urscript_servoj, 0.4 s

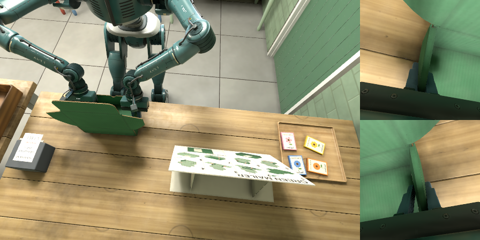R joints 99 30 -121 108 57 -58 93, 505 -111 36, 47 2 -88, 0 -100 -2, 23. L joints 98 28 -122 105 58 -57 91, 511 113 26, 46 0 -89, -1 -100 0, 9. Torso joints 333. Base. Camera 847 316 829, -40 -1 -91, -6 100 2
servoj([1.7221, 0.5192, -2.1158, 1.8871, 0.9888, -1.0187, 1.6252]) # right
rq_move(202) # right
servoj([1.7143, 0.4937, -2.1345, 1.8404, 1.0144, -1.0030, 1.5904]) # left
rq_move(234) # left
set_torso([0.333])
set_base([0.000, 0.000, 0.0000])

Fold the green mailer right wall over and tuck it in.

servoj([1.7029, 0.5119, -2.1254, 1.8685, 0.9759, -1.0241, 1.6252]) # right
rq_move(230) # right
servoj([1.7058, 0.4910, -2.1391, 1.8372, 0.9977, -0.9927, 1.5920]) # left
rq_move(254) # left
set_base([0.000, 0.000, -0.0002])
